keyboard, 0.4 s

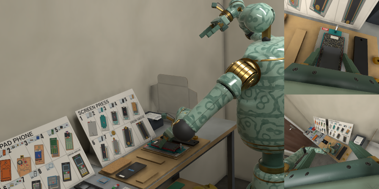R 293 298 1897, -80 56 -21, -14 17 98, 110. L 55 806 1764, -47 80 38, 63 0 77, 72. Base. Camera 1705, -2 29 96, 100 8 0

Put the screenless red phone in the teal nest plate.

L> a2 f1 w1 x8
